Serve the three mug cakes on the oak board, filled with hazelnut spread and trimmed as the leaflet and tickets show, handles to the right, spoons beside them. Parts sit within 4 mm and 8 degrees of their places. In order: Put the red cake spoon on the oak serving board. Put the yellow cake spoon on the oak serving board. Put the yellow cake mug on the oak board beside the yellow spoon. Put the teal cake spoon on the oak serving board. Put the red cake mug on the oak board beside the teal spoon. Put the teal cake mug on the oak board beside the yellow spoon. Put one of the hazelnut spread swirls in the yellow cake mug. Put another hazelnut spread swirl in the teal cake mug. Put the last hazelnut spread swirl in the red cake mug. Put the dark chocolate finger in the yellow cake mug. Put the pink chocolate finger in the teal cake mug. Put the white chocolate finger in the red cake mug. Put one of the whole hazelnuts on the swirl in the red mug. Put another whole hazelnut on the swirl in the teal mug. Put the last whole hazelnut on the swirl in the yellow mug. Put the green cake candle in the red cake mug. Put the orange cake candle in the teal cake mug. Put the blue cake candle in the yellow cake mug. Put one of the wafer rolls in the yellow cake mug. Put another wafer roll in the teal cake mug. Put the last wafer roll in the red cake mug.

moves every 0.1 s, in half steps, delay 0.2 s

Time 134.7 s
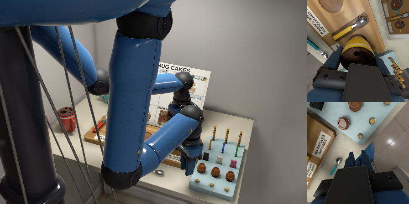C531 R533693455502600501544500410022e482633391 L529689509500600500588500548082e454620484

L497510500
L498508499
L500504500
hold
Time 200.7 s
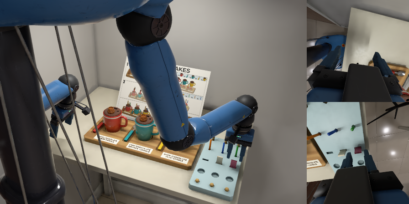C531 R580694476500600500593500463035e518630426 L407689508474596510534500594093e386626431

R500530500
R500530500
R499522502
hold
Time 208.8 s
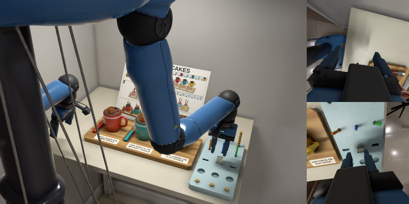C531 R567694481499600500593501463035e511632424 L408689507473596510534500594093e386626431

hold
hold
hold
R500516500
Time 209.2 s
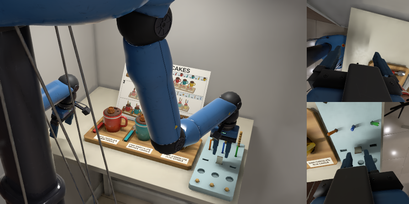C531 R568694481500600500593500463035e511632424 L407689507473596510534500594093e386626431

R500530500
R500532500
R500528500
R500516500
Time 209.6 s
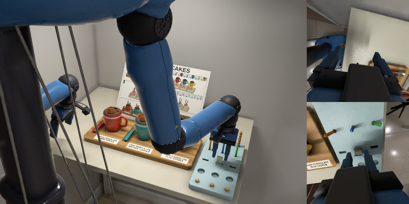C531 R568699481500600500593500463035e511632425 L407689507473596510534500594093e386626431

hold
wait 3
R500500500500500500483
hold
hold
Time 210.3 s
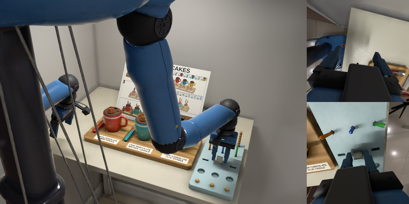C531 R568702481500600500593500463035e512632425 L407689507473596510534500594093e386626431

hold
hold
hold
R498490499
R498472499
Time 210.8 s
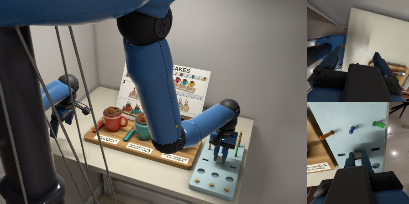C531 R568702481500600500593500463021e512632425 L407689507473596510534500594093e386626431

R488460503
R469456509
R443460514
R419464521
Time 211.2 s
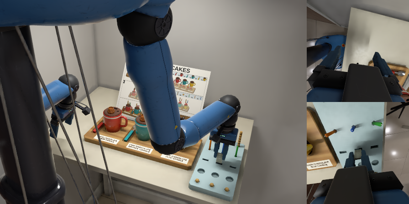C531 R567696481500600500593500463021e511632424 L408689507473596510534500594093e386626431

R405466526
R401468528
R402470531
R402470533
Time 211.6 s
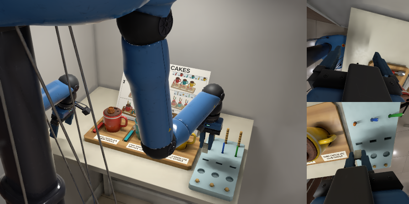C531 R550688485500600500593500463021e504634421 L407689507473596510534500594093e386626431

R403470536
R402472538
R402474541
R403476543
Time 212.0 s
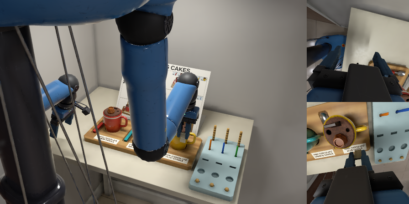C531 R529681492501600500593499463021e499635419 L407689507473596510534500594093e386626431

R403478546
R405480547
R407480551
R408482557
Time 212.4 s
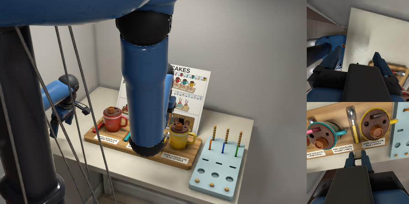C531 R507676501501600500593499463021e497634424 L407689507473596510534500594093e386626431

R411484562
R415488567
R418492574
R424496578500498500500
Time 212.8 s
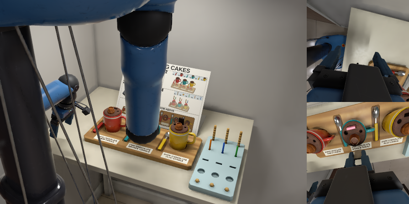C531 R487672513500600500593499463021e492631436 L407689507473596510534500594093e386626431

R430502580
R432510582
R439514572
R453512552
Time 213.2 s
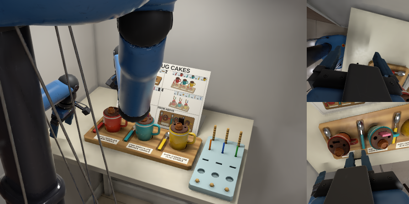C531 R470671530501600499593499464021e485623453 L407689507473596510534500594093e386626431

R471508531
R489504512
hold
hold
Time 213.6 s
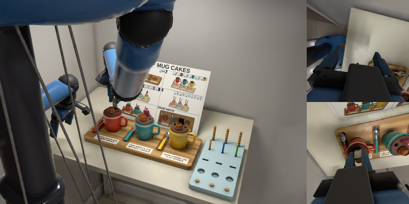C531 R459674542501600499593499464021e479613465 L407689508473596509534500594093e386626431

hold
hold
R500504503
R500506503
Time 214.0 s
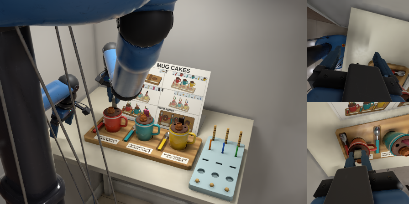C531 R459674542500600500593500464021e479613465 L408689507473596510534500594093e386626431

R499508502
R500512500
R501516498
R500518500
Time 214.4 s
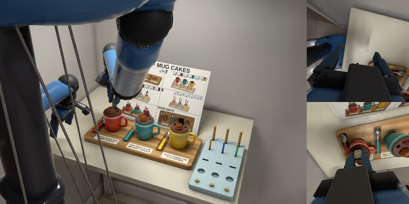C531 R459676543500600500593499464021e479613466 L407689508473596510534500594093e386626431

R500516500
R500510500
hold
hold
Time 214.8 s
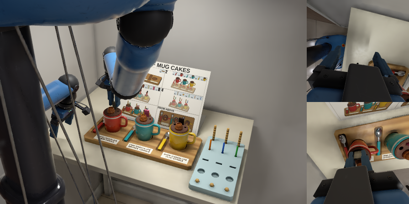C531 R459679542500600499593499464021e479613466 L407689507473596510534500594093e386626431

R500500500
hold
R500500500500500500510
hold
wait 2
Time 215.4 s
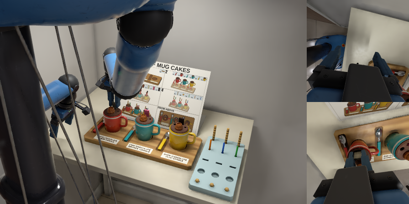C531 R459680542500600500593500464021e479613466 L407689507473596510534500594093e386626431

R500496500
R501480498
R502464497
R509462487
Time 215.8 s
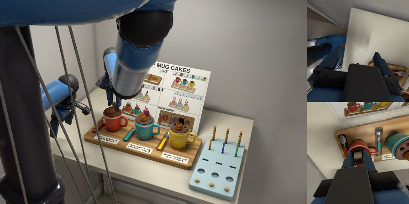C531 R459679542500600500593499464031e479613466 L407689508473596510534500594093e386626431

R521472471
R537488448
R551502428
R560512420
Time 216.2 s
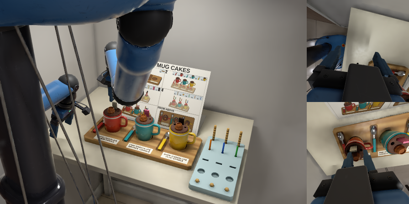C531 R463672538500600500593500464031e481616462 L407689508474596509534500594093e386626431

R564518418
R567520420
R569522421
R569524424
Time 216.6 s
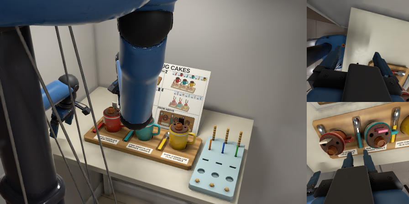C531 R476675521500600500593500464031e488627445 L408689507473596509534500594093e386626431

R570524427
R573526429
R573528432
R573528432
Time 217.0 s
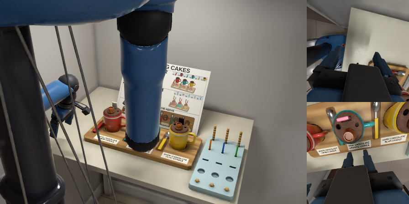C531 R491680504500600500593500464031e494633427 L407689508474596509534500594093e386626431

R573528432
R573528432
R573528432
R572528431
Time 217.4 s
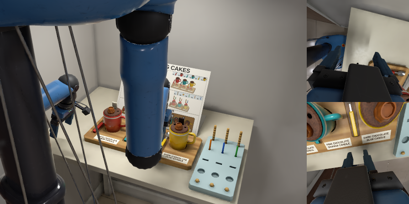C531 R508686489500600500593500464031e495635412 L407689507474596510534500594093e386626431

R572528431
R574528430
R574528430
R572528431
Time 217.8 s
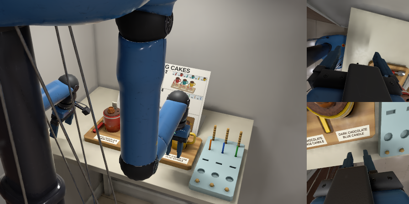C531 R524692474499600500593500464031e492635402 L407689507474596510534500594093e386626431

R568526436
R556522449
R541516463
R521508481
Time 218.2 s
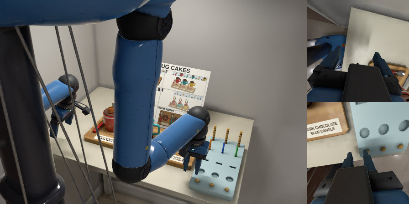C531 R539698459499600500593501464031e487635399 L407689507474596510534500594093e386626431

R506502495
R500500500500502500500
hold
hold
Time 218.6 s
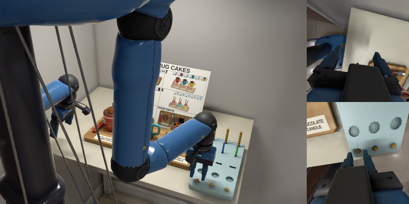C531 R543700455500600500593500464031e486635400 L407689507473596510534500594093e386626431

R502510501
R502522501
R500524500
R500520500
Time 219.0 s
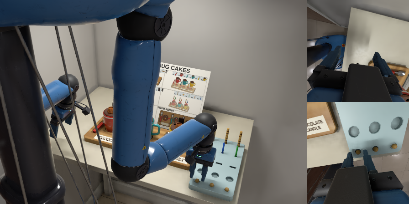C531 R543701456500600500593500463031e487635400 L407689507473596510534500594093e386626431

R500512500
hold
hold
hold
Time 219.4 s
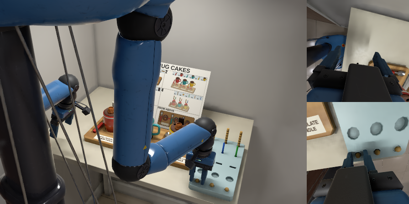C531 R543705456500600500593500463031e487635400 L407689507473596510534500594093e386626431

R500500500500500500479
hold
hold
hold
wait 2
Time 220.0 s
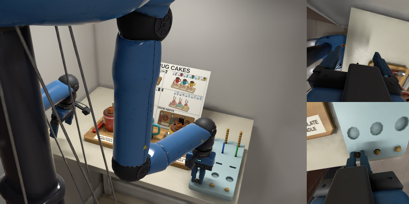C531 R543705456500600500593500463014e487635400 L407689507473596510534500594093e386626431

R499490502
R495474504
R482464514
R462464532
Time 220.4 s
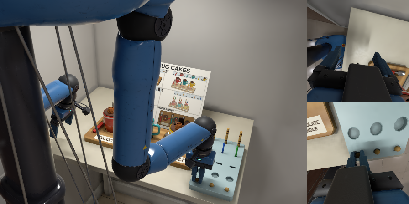C531 R543703456500600500593500463013e487635400 L407689507473596510534500594093e386626431

R445470549
R431476562
R424476568
R423476570
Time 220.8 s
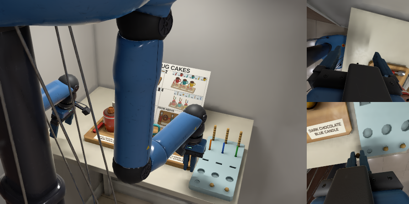C531 R534696464500600500593499463013e488635398 L407689507473596510534500594093e386626431

R424474571
R423474570
R423472570
R423472570
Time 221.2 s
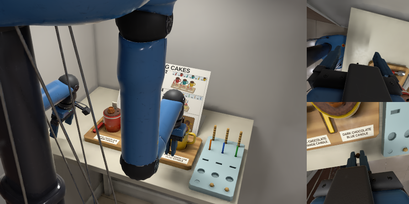C531 R517691479501600500593499463013e493635402 L407689507473596510534500594093e386626431

R423474570500498500500
R423474570
R423474570
R424476571
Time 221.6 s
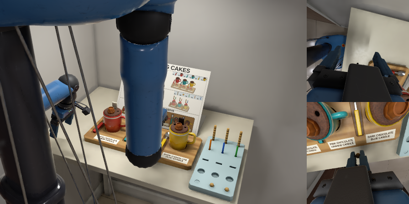C531 R500685494501600500593499464013e495635413 L407689507473596510534500594093e386626431

R424476571
R423474570
R423472570
R424472568
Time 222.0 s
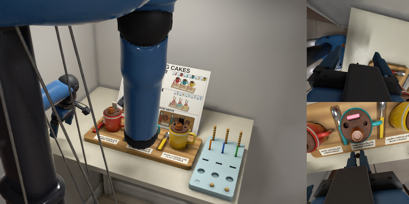C531 R483680510501600499593499464013e492633430 L407689507473596510534500594093e386626431

R424476568
R424484568
R432492560
R450500545
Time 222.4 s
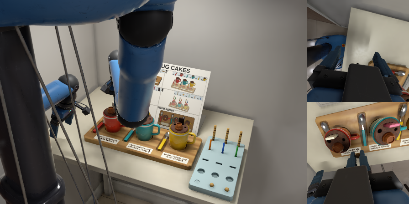C531 R466674525501600499593499464013e485626447 L407689507473596510534500594093e386626431

R470504528
R487502511
hold
hold
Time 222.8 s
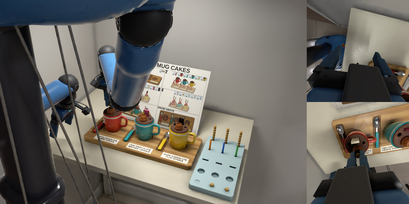C531 R456675534501600499593499464013e479619458 L407689508473596509534500594093e386626431

hold
hold
R502506501
R502512501
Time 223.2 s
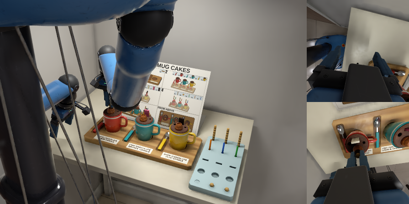C531 R456675534501600500593499464013e479619458 L408689507473596510534500594093e386626431

R502514501
R500510500
R500506500
hold
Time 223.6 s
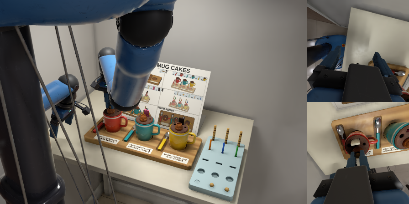C531 R456677534501600500593499464013e479619458 L407689508473596510534500594093e386626431

hold
R500500500500500500514
hold
hold
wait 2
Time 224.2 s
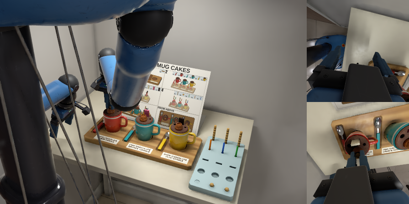C531 R456677534501600500593499464017e479619458 L407689507473596510534500594093e386626431

hold
R501490498
R502474497
R513468489
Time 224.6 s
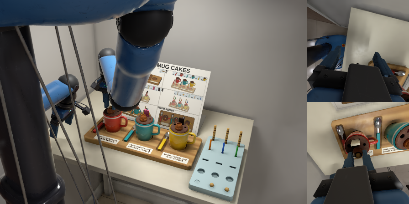C531 R456677534501600500593499464027e479619458 L407689507473596510534500594093e386626431

R530472475
R550486457
R568498443
R579510434500500500500
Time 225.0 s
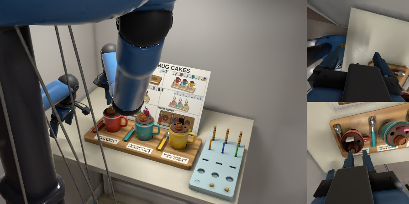C531 R461671530500600500593500464027e481621455 L407689508474596509534500594093e386626431

R582518431
R581524432
R581528432
R581530432
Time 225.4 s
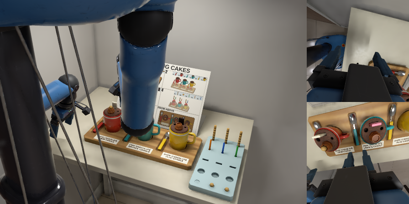C531 R478674516500600501593500464027e489629440 L408689507473596510534500594093e386626431

R579530431
R581528432
R582526431
R582526431
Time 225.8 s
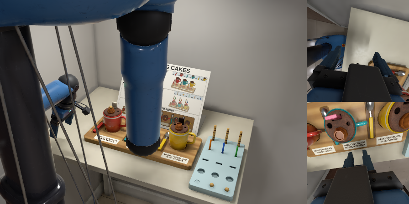C531 R496680501500600500593500464027e494634424 L407689508474596509534500594093e386626431

R581526432
R581526432
R581526432
R582526433
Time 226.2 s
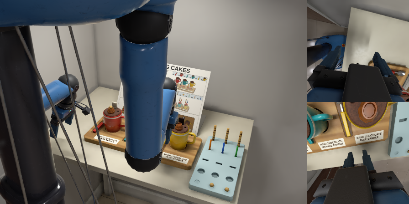C531 R514686486500600500593500464027e495635410 L407689507474596510534500594093e386626431

R582528433
R582528431498502499500
R582526431
R582526433
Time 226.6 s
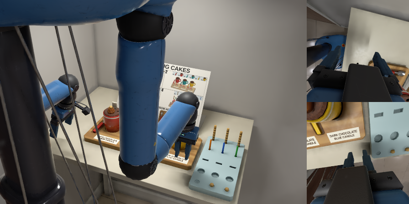C531 R532692470499600500593501464027e492635402 L407689507474596510534500594093e386626431

R582528433
R572524441
R555518454
R537512472
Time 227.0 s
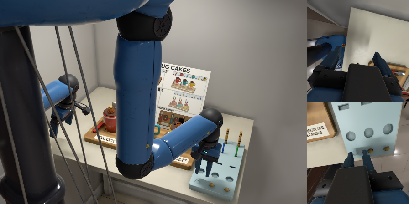C531 R549698456499600500593501463027e489635403 L407689507474596510534500594093e386626431

R517504490
hold
hold
R500510500
